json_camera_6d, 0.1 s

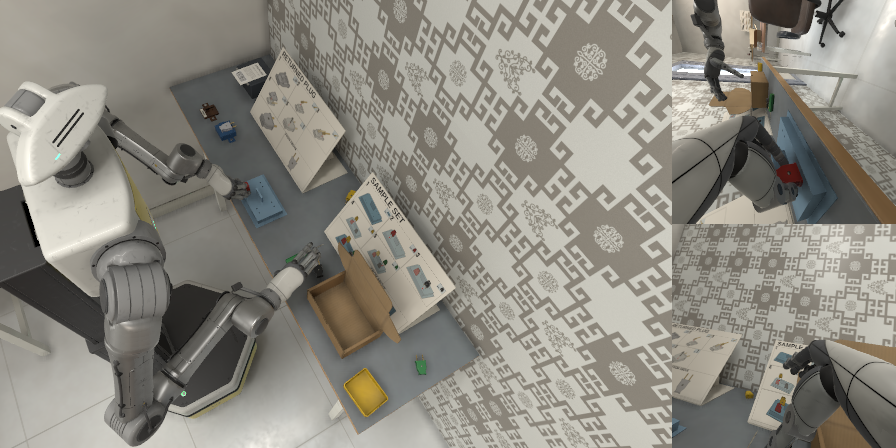R -116 105 1324, 16 -33 93, 75 -58 -33, 104, tips 9 -10 133, 25 112 135, 7 113 135, -11 113 131. L -314 -121 1559, 58 -3 82, -55 -75 36, 14, tips 15 -29 134, 16 -69 135, 7 -48 68, -11 -46 60. Base. Camera 1386, 8 -47 -88
{"right": {"position": [-0.116, 0.105, 1.324], "rotation": [-0.646, -0.747, -0.157, 0.747, -0.575, -0.333], "gripper": 0.104, "thumb": [0.009, -0.010, 0.133], "index": [0.025, 0.112, 0.135], "middle": [0.007, 0.113, 0.135], "ring": [-0.011, 0.113, 0.131]}, "left": {"position": [-0.314, -0.121, 1.559], "rotation": [-0.602, 0.659, 0.450, -0.550, -0.752, 0.364], "gripper": 0.014, "thumb": [0.015, -0.029, 0.134], "index": [0.016, -0.069, 0.135], "middle": [0.007, -0.048, 0.068], "ring": [-0.011, -0.046, 0.060]}, "base": [0.000, 0.000, 0.000]}

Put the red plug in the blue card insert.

{"right": {"position": [-0.122, 0.093, 1.334], "rotation": [-0.678, -0.735, 0.019, 0.701, -0.653, -0.285], "gripper": 0.104, "thumb": [0.009, -0.010, 0.133], "index": [0.025, 0.112, 0.135], "middle": [0.007, 0.113, 0.135], "ring": [-0.011, 0.113, 0.131]}, "left": {"position": [-0.314, -0.121, 1.561], "rotation": [-0.604, 0.659, 0.449, -0.550, -0.752, 0.363], "gripper": 0.000, "thumb": [0.015, -0.046, 0.129], "index": [0.019, -0.053, 0.131], "middle": [0.007, -0.048, 0.068], "ring": [-0.011, -0.046, 0.060]}, "base": [0.000, 0.000, 0.000]}
